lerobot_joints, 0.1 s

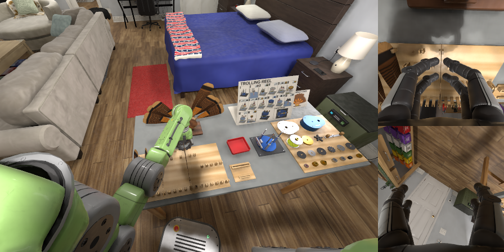R joints 80 -5 59 73 147 106 14, 180 -760 276, 11 -63 -77, 63 64 -44, 126, tips 18 -74 147, 18 74 147, -18 74 147, -18 -74 147. L joints -8 -9 81 19 41 -116 159, 509 128 83, -7 -3 -100, 37 -93 0, 7, tips 18 12 147, 18 -11 147, -18 -11 147, -18 11 147. Torso joints 819. Base. Head 12 52. Camera 106 13 803, 60 13 -79, 21 -98 0
{"right_j1.pos": 80.2, "right_j2.pos": -4.8, "right_j3.pos": 59.2, "right_j4.pos": 72.9, "right_j5.pos": 146.8, "right_j6.pos": 105.7, "right_j7.pos": 13.7, "right_grip.pos": 100, "right_thumb_x.pos": 18.4, "right_thumb_y.pos": -73.9, "right_thumb_z.pos": 146.7, "right_index_x.pos": 18.4, "right_index_y.pos": 73.7, "right_index_z.pos": 146.7, "right_middle_x.pos": -18.4, "right_middle_y.pos": 73.7, "right_middle_z.pos": 146.7, "right_ring_x.pos": -18.4, "right_ring_y.pos": -73.7, "right_ring_z.pos": 146.7, "left_j1.pos": -7.8, "left_j2.pos": -9.4, "left_j3.pos": 81.1, "left_j4.pos": 19.4, "left_j5.pos": 40.9, "left_j6.pos": -116.2, "left_j7.pos": 158.6, "left_grip.pos": 5, "left_thumb_x.pos": 18.4, "left_thumb_y.pos": 11.5, "left_thumb_z.pos": 146.6, "left_index_x.pos": 18.4, "left_index_y.pos": -11.2, "left_index_z.pos": 146.7, "left_middle_x.pos": -18.4, "left_middle_y.pos": -11.4, "left_middle_z.pos": 146.7, "left_ring_x.pos": -18.4, "left_ring_y.pos": 11.0, "left_ring_z.pos": 146.8, "t1.pos": 819.2, "forward.pos": 0.0, "left.pos": 0.0, "turn_left.pos": 0.0, "pan.pos": 11.9, "tilt.pos": 51.9}

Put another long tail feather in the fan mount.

{"right_j1.pos": 80.2, "right_j2.pos": -4.8, "right_j3.pos": 59.2, "right_j4.pos": 72.9, "right_j5.pos": 146.8, "right_j6.pos": 105.7, "right_j7.pos": 13.7, "right_grip.pos": 100, "right_thumb_x.pos": 18.4, "right_thumb_y.pos": -73.8, "right_thumb_z.pos": 146.7, "right_index_x.pos": 18.4, "right_index_y.pos": 73.6, "right_index_z.pos": 146.7, "right_middle_x.pos": -18.4, "right_middle_y.pos": 73.6, "right_middle_z.pos": 146.7, "right_ring_x.pos": -18.4, "right_ring_y.pos": -73.6, "right_ring_z.pos": 146.7, "left_j1.pos": -7.9, "left_j2.pos": -9.3, "left_j3.pos": 79.9, "left_j4.pos": 19.6, "left_j5.pos": 40.2, "left_j6.pos": -114.9, "left_j7.pos": 158.0, "left_grip.pos": 5, "left_thumb_x.pos": 18.5, "left_thumb_y.pos": 11.1, "left_thumb_z.pos": 146.9, "left_index_x.pos": 18.4, "left_index_y.pos": -11.2, "left_index_z.pos": 146.8, "left_middle_x.pos": -18.4, "left_middle_y.pos": -11.7, "left_middle_z.pos": 146.8, "left_ring_x.pos": -18.4, "left_ring_y.pos": 11.6, "left_ring_z.pos": 147.0, "t1.pos": 819.2, "forward.pos": 0.0, "left.pos": 0.0, "turn_left.pos": 0.0, "pan.pos": 11.9, "tilt.pos": 51.9}
